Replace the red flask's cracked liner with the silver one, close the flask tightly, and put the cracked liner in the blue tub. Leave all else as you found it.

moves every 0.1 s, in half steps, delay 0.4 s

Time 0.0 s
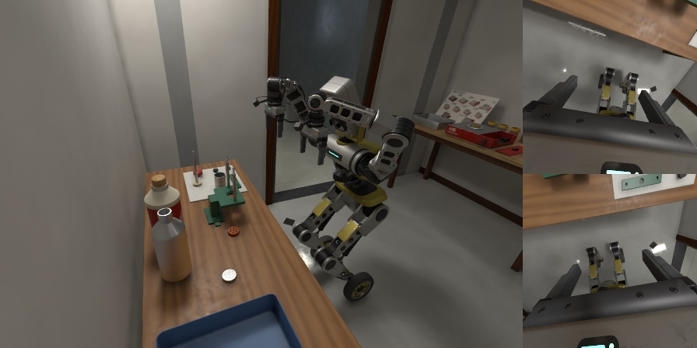C528 R513604543500600500459500591110e540568607 L547606478500600500459500591110e612571455

hold
R500498500 L500498500
R500490500e500490500 L500490500e500490500
R500480500e500478500 L500480500e500478500
R500470500e500468500 L500470500e500468500
R500462500e500462500 L500462500e500462500
R500454500e501458498 L500454500e499458502
R500448500e501458498 L500448500e499456502
R500450500e501458498 L500450500e499458502
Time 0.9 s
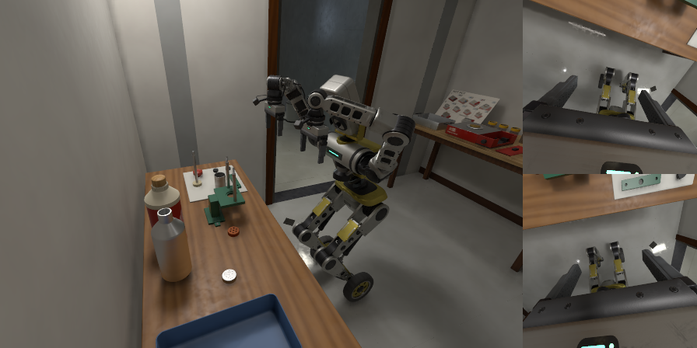C528 R513601543500600500459500591110e540566607 L547604478500600500459500591110e612569455

R500456500e500458500 L500456500e500458500
R500460500e500458500 L500460500e500458500
R500458500e500458500 L500460500e500458500
R500456500e500458500 L500458500e500458500
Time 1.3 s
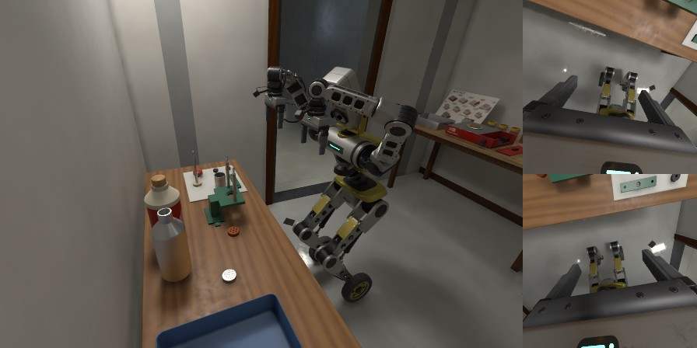C528 R513592543500600500459500591110e540557606 L547594478500600500459500591110e611561455

R500458500e500458500 L500458500e500458500
R500460500e500458500 L500458500e500458500
R500460500e500458500 L500460500e500458500
R500458500e500458500 L500458500e500458500
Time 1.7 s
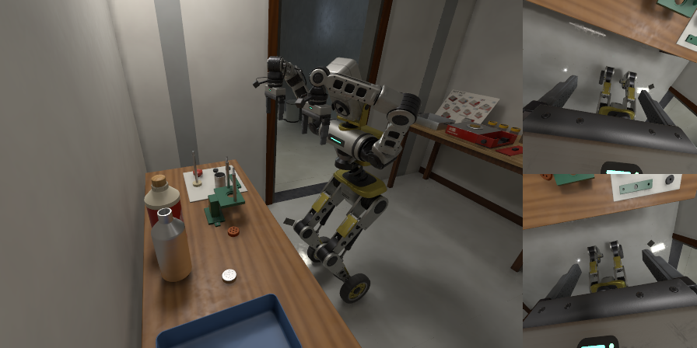C528 R513582543500600500459500591110e540548606 L546585478500600500459500591110e611552455

R500460500e500458500 L500460500e501458498
R500458500e500458500 L500458500e500458500
R500458500e500458500 L500458500e500458500
R500458500e500458500 L500456500e500458500
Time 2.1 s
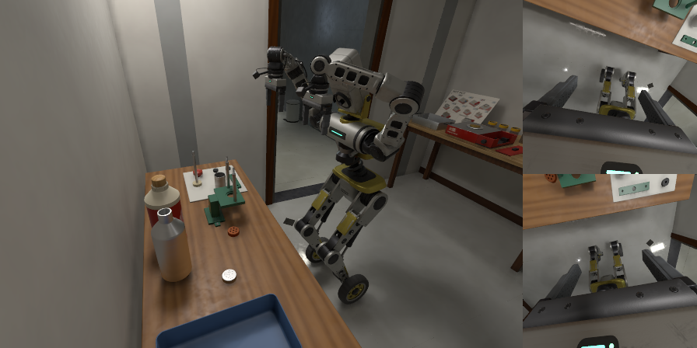C528 R513573543500600500459500591110e540539606 L546576478500600500459500591110e611543455

R500458500e500458500 L500458500e500458500
R500460500e500458500 L500460500e501458498
R500460500e499458502 L500460500e501458498
R500458500e500458500 L500458500e500458500
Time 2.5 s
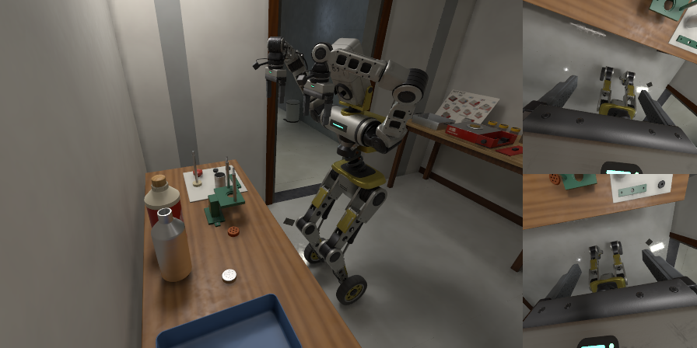C528 R513564543500600500459500591110e540530606 L546567478500600500459500591110e611534455

R500458500e500460500 L500460500e500458500
R500458500e500460500 L500460500e500460500
R500464500e499460502 L500462500e501460498
R500472500e498460504 L500470500e502460496
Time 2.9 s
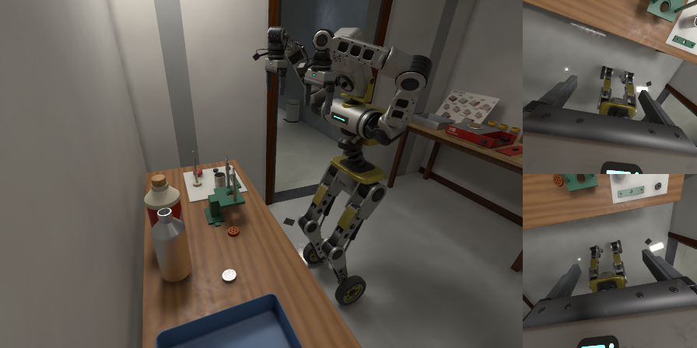C528 R514556543500600500459500591110e540521606 L547558478500600500459500591110e611524455

R500480500e498470504 L500482500e502472496
Re499486502 L500492500
hold
L500498500
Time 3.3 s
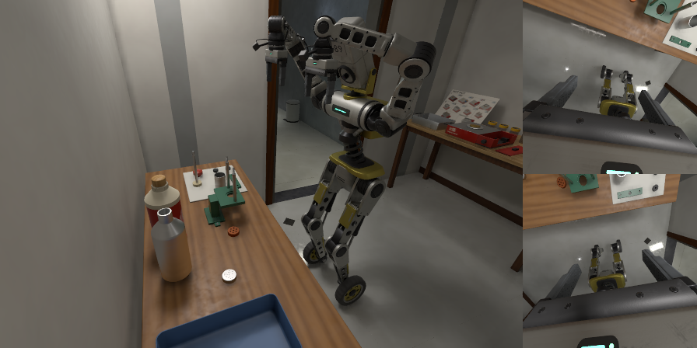C528 R514547543500600500459500591110e540513606 L547549478500600500459500591110e611516455

hold
R500498500
hold
B500500505
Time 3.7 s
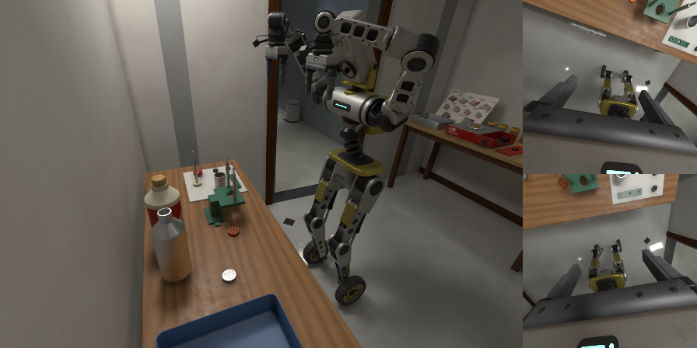C528 R513545543500600500459500591110e540509607 L547547478500600500459500591110e612512455

B500500516
B500500529
B500500542
R501500498 L502500496 B500500553
R501500498 B500500563
B500500570
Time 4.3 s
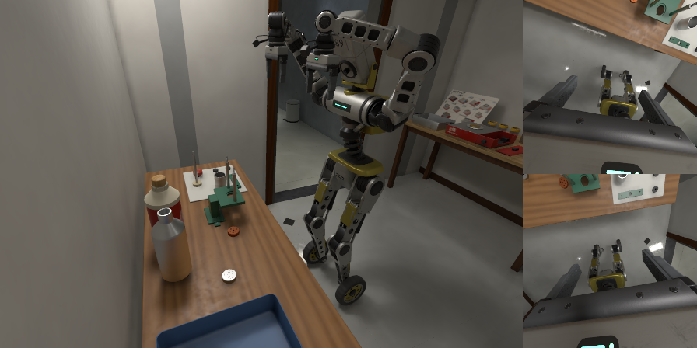C528 R514544541500600500458500591110e539509606 L548547477500600500457500590110e614512455

R501498498 B500500575
R501498498 B500500577
B500500576
B500500574
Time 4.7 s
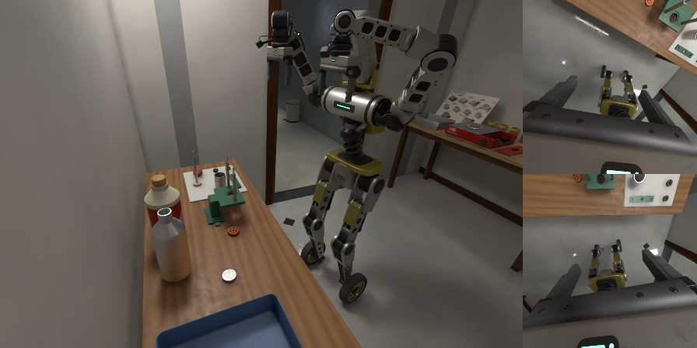C528 R517545526500600500445500583110e532509594 L560547468500600500444500583110e628512456

B500500569
B500500562
B500500552
R499500502 B500500541
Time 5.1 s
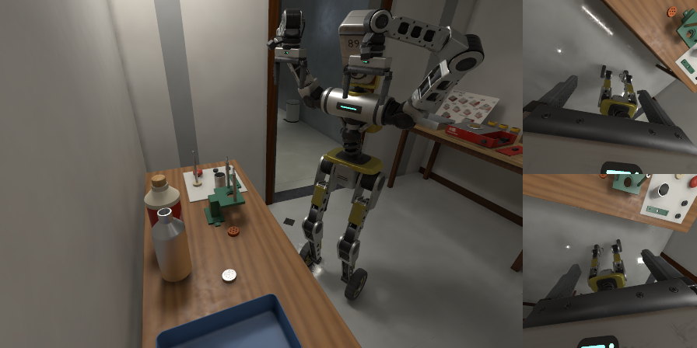C528 R526544504500600500427500569110e525509574 L581547458500600500427500568110e650512461

B500500529
R497500501 B500500516
R496500503 L497500501 B503500503
B512500492
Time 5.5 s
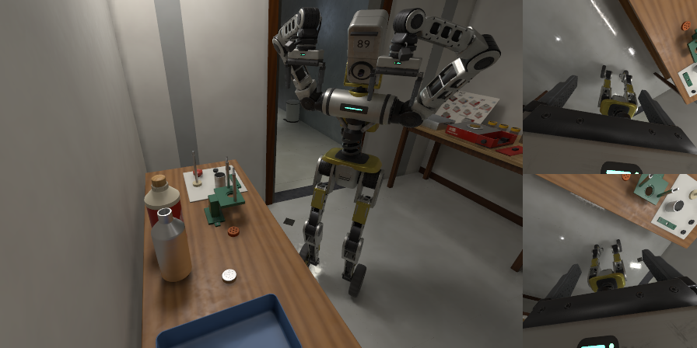C528 R536544489500600500416500554110e523509557 L599547454500600500416500554110e667512470

B525500483
B539499476
L495502493 B550499470
B557498464
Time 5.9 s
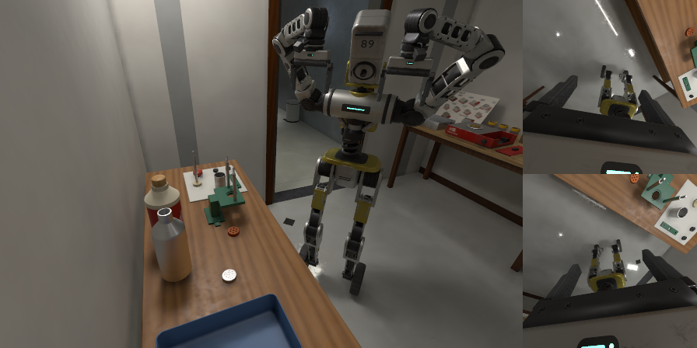C528 R540544485500600500413500549110e523509552 L605547453500600500413500549110e671512473

B562498461
L499500502 B564497460
B563498460
B559498462
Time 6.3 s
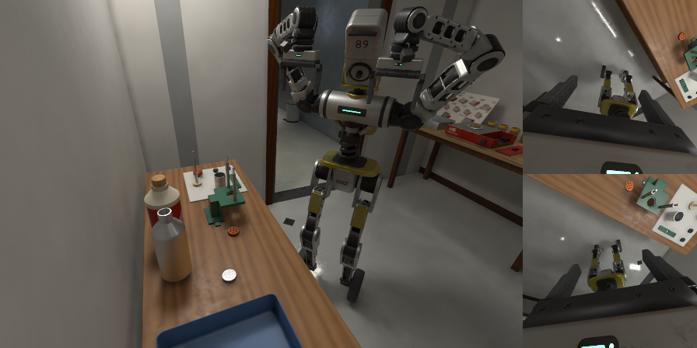C528 R528544477500600500416500555110e515509546 L590547441500600500416500554110e658512456

B551498467
B541498474
B530499481
B517500489
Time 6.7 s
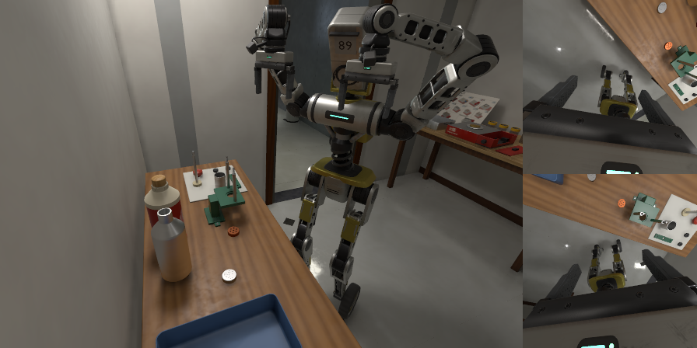C528 R504544465500600500423500564110e500509535 L562547422500600500423500564110e631512429

hold
L505498503
hold
hold
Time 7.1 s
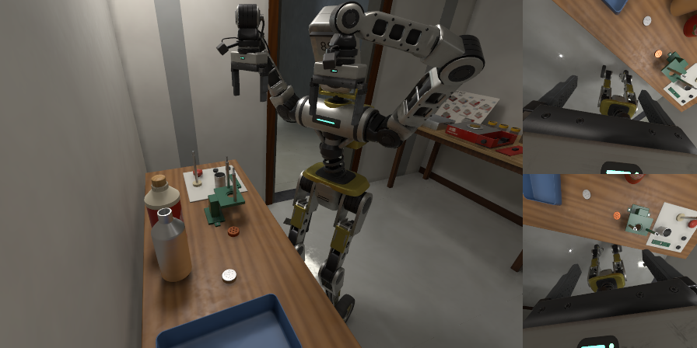C528 R487545459500600500429500570110e489509528 L541547411500600500429500570110e611512412

R497502496
hold
hold
hold
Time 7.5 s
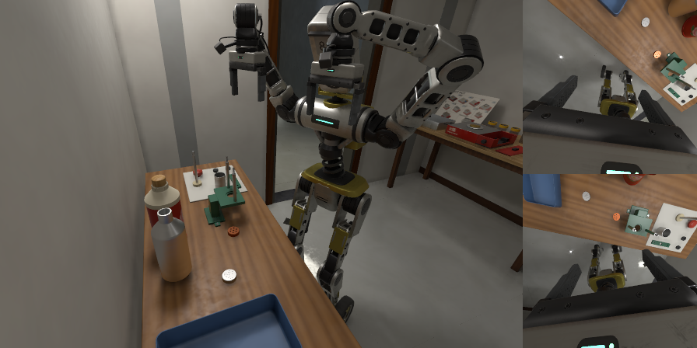C528 R487544459500600500429500571110e489509528 L541547411500600500429500571110e610512411

hold
R479518498498504504500
R453538495496506507495e467522504
R430558492496510509500e457530506
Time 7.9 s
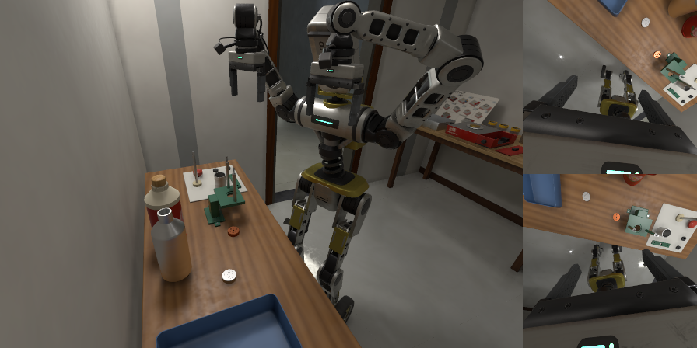C528 R487544458500600500429500571110e489509528 L540547410500600500429500571110e610512411

R414568489495512511496
R410574489494514513500e455536505
R409574491493514514497e454542504
R407574490493514514500
